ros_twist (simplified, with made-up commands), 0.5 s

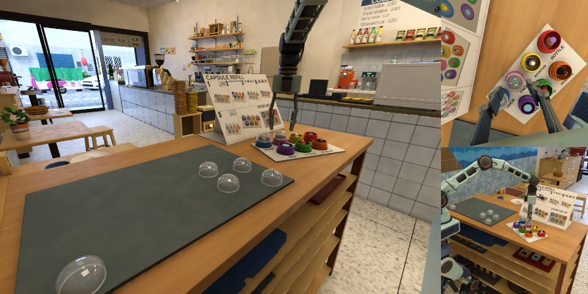R 536 -380 85, 0 -1 -100, -84 -54 0, 61. Base. Camera 135 304 272, 69 -63 -35, -67 -74 1

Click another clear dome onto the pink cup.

twist: {linear: {x: 0.000, y: 0.000, z: -0.054}, angular: {x: 0.00, y: 0.00, z: 0.00}}
gripper: {position: 0.061}
cmd_vel: {linear: {x: 0.000, y: 0.000}, angular: {z: 0.000}}
